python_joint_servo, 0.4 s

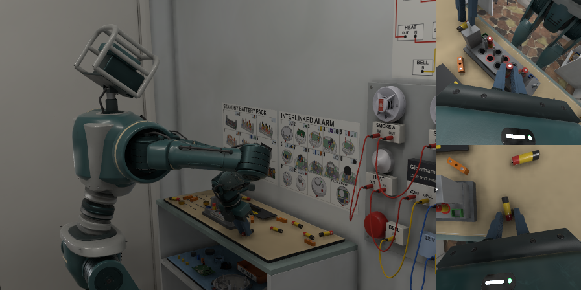R joints 89 51 -120 128 -139 60 -98, 406 -174 31, 42 9 -90, 22 -98 0, 25. L joints 74 14 -91 48 -49 97 -114, 456 41 74, -66 -45 -60, -56 83 -1, 13. Torso joints 402. Base. Camera -473 -1561 646, 48 85 -19, 87 -50 -3
right.servo_j([1.551, 0.893, -2.091, 2.234, -2.419, 1.050, -1.719])
right.gripper.move(0.025)
left.servo_j([1.296, 0.249, -1.589, 0.840, -0.857, 1.697, -1.986])
left.gripper.move(0.013)
torso.move(0.402)
base.move(0.000, 0.000, 0.000)

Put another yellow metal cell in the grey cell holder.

right.servo_j([1.552, 0.893, -2.091, 2.235, -2.417, 1.050, -1.719])
left.servo_j([1.285, 0.240, -1.592, 0.821, -0.864, 1.696, -2.000])
left.gripper.move(0.000)
